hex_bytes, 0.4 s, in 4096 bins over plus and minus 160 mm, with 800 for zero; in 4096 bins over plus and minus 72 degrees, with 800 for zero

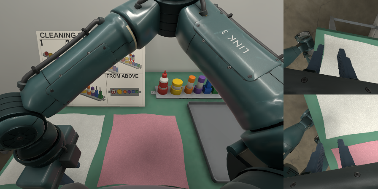R -169 360 119, 1 100 1, 3 -1 100, 29. L -394 358 129, 0 100 0, 5 0 100, 29. Base. Head -25 42. Camera 435, 0 67 74, 100 0 0

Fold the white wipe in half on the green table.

8147AEAAF7FF80C7F2BC780B796AB68008007EEBB7800800800800800
